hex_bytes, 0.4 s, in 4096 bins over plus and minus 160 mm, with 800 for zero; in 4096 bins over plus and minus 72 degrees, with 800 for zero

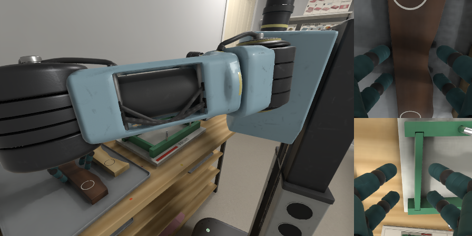R 78 253 761, -3 100 -1, -61 -3 -79, 33, tips 19 -25 131, 19 25 131, -19 25 131, -19 -25 131. L -309 348 387, 0 100 0, 58 0 81, 50, tips 19 33 131, 19 -33 131, -19 -33 131, -19 33 131. Base. Camera 376, 1 39 92, 100 -4 0

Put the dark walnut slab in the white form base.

51545E8038148088B2A328008008008008008008008008008008008007FD809803800800800A7D8007AE80180081B80180081B8018007DE802800800800
